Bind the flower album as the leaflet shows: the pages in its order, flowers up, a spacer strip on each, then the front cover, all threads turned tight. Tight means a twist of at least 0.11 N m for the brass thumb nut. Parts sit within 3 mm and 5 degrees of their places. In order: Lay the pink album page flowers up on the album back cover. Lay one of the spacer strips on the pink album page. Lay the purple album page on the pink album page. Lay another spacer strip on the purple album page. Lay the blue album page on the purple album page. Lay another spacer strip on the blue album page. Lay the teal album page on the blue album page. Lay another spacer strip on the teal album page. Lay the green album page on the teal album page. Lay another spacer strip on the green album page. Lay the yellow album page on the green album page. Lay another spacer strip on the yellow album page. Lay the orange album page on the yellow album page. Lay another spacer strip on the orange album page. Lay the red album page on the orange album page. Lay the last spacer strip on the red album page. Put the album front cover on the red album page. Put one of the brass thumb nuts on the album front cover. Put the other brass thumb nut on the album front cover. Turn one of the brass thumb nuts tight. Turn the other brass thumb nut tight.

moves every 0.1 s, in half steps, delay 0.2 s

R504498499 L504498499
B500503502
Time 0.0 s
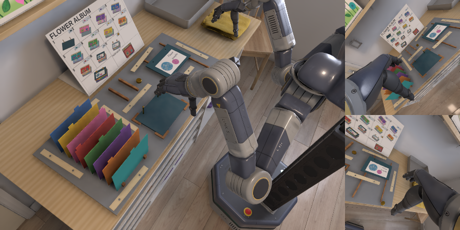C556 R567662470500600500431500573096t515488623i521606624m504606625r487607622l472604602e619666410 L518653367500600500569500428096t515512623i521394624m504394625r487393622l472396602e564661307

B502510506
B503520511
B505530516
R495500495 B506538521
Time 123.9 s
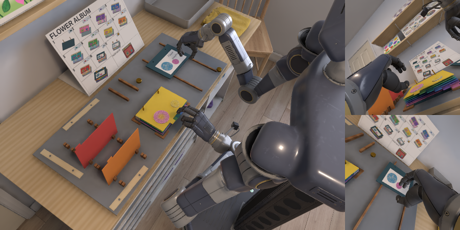C556 R532701467500600500416500554029t515524624i523569625m507569625r490540566l478539559e600701421 L525701386424542549536591477031t515477624i524431625m507431625r490460566l479461559e521694298

L460446480482500471500
L441454492482500471500
L420466505483500473500
L406476516486500478500
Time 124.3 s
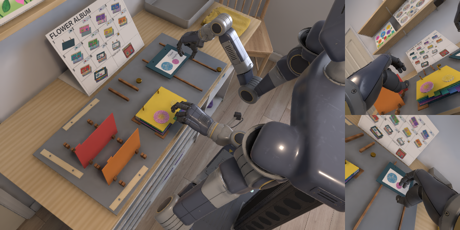C556 R532701466500600500416500554029t515524624i523569625m507569625r490540566l478539559e600701421 L519690380436566540556575464030t515476624i524431625m507431625r490460566l479461559e517689290

L399482523487502480500
L395488525488502481500e474480507
L395492525488500481500e457466515
L394496524488500481500e452458518
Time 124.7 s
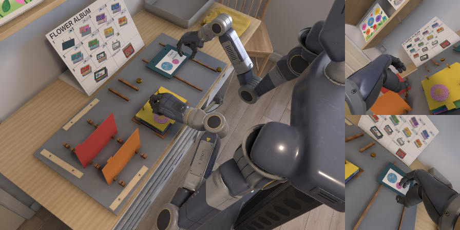C556 R532701466500600500416500554029t515524624i523569625m507569625r490540566l478539559e600701421 L500685382451582531568558455030t515476624i524431625m507431625r490460566l479461559e517687286

L395498525488500481500e450454522
L394498526487500480500e449450527
L393498525487500480500e453446530
L394502524488500481500e457446534
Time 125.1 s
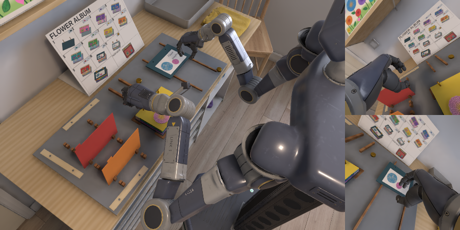C556 R532701466500600500416500554029t515524624i523569625m507569625r490540566l478539559e600702421 L477684388464590523575543450030t515476624i524431625m507431625r490460566l479461559e507679289

L397514524488500481500e464452541
L400528525488498481500e472460546
L408546522489498483500e480472550
L416562520490500485500e488482552
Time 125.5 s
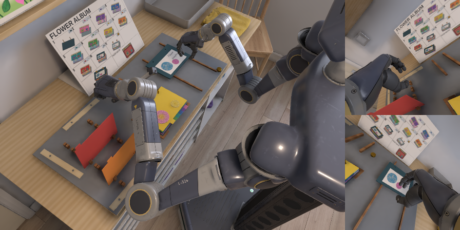C556 R532701466500600500416500554029t515524624i523569625m507569625r490540566l478539559e600702421 L455685393479597514580525445030t515476624i524431625m507431625r490460566l479461559e497667297

L422574515490500487500e494490555
L430580513491498489500e498492560
L439580512492498491500
L445570511493498493500
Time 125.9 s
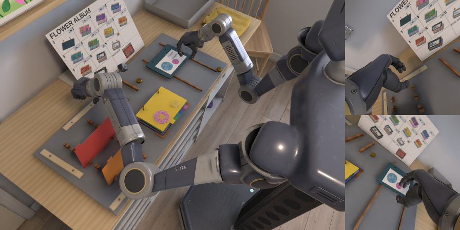C556 R532701466500600500416500554029t515524624i523569625m507569625r490540566l478539559e601701421 L436697398492599506582510443030t515476624i524431625m507431625r490460566l479461559e494662308

L459554507494498494500
L475538501495500496500
L489520497
L498506497
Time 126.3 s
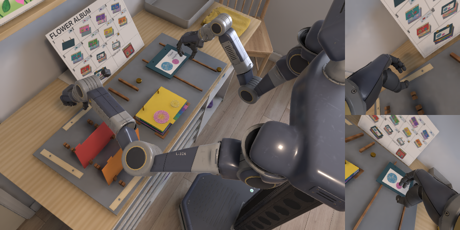C556 R532701466500600500416500554029t515524624i523569625m507569625r490540566l478539559e601701421 L425712400499600501582502443030t515476624i524431625m507431625r490460566l479461559e494660322

hold
hold
hold
hold
hold
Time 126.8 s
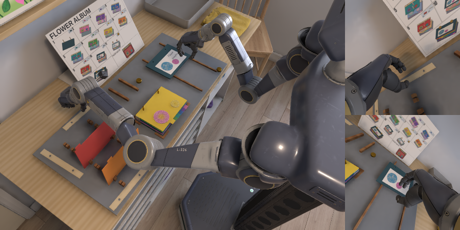C556 R532701466500600500416500554029t515524624i523569625m507569625r490540566l478539559e601701421 L423714400500600500582500443030t515476624i524431625m507431625r490460566l479461559e495659325

L504500500
hold
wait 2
L503512498
L503526498
